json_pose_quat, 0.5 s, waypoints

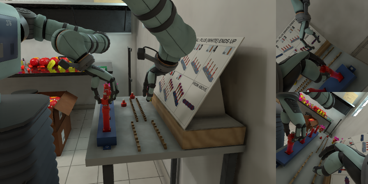R 520 -71 932, -24 1 -97, 4 100 0, 30, tips 13 18 105, 18 60 105, 4 61 105. L 390 -43 915, 1 -1 -100, -100 4 -1, 19, tips 13 -23 104, 18 -54 106, 3 -55 105. Base. Camera 405 -629 1107, 14 95 -28, 99 -15 0
{"right": {"position": [0.520, -0.071, 0.932], "rotation": [0.119, -0.022, -0.993, -0.002], "gripper": 0.030, "thumb": [0.013, 0.018, 0.105], "index": [0.018, 0.060, 0.105], "middle": [0.004, 0.061, 0.105]}, "left": {"position": [0.390, -0.043, 0.915], "rotation": [0.000, 0.694, -0.720, 0.010], "gripper": 0.019, "thumb": [0.013, -0.023, 0.104], "index": [0.018, -0.054, 0.106], "middle": [0.003, -0.055, 0.105]}, "base": [0.000, 0.000, 0.000]}

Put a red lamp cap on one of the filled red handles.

{"right": {"rotation": [0.118, -0.023, -0.993, -0.002], "thumb": [0.013, 0.017, 0.105], "middle": [0.004, 0.060, 0.105]}, "left": {"position": [0.390, -0.043, 0.908], "rotation": [0.003, 0.694, -0.720, 0.011], "gripper": 0.004, "thumb": [0.014, -0.034, 0.102], "index": [0.017, -0.045, 0.103], "middle": [0.003, -0.052, 0.104]}}
